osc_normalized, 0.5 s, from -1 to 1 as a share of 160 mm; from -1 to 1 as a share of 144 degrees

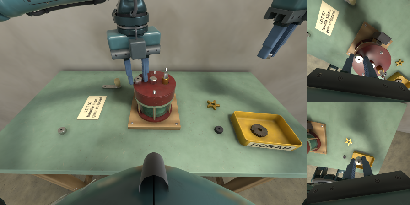R 428 -295 216, 0 0 -100, 39 -92 0, 20. L 406 45 151, 0 0 -100, 30 -95 0, 30. Base. Head 0 46. Camera 110 0 356, 70 0 -72, 0 -100 0

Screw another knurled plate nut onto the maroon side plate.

[0.000, 0.000, 0.000, 0.000, 0.000, 0.000, 1.00, 0.000, -0.001, 0.001, 0.000, 0.000, 0.443, 0.45, 0.000, 0.000, 0.000, 0.000, 0.000]
